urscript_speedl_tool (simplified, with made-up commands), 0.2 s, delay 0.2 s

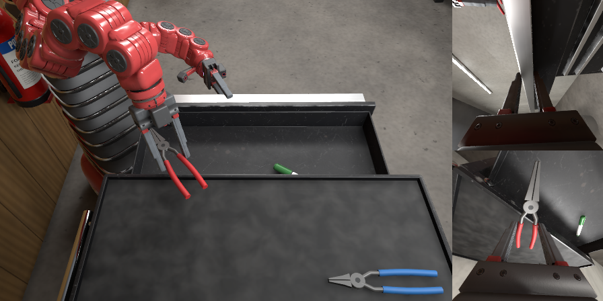R -126 582 430, 20 94 -28, 82 0 58, 47. L -12 681 705, 43 0 -90, 0 100 0, 24. Camera 745, -2 79 61, 100 3 0

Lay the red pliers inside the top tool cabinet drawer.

right: speedl(in_tool([0.058, 0.096, 0.012, -0.28, 0.01, -0.66]), a=5)
right: rq_move(137)
left: speedl(in_tool([0.000, 0.000, 0.000, 0.00, 0.00, 0.00]), a=5)
left: rq_move(254)
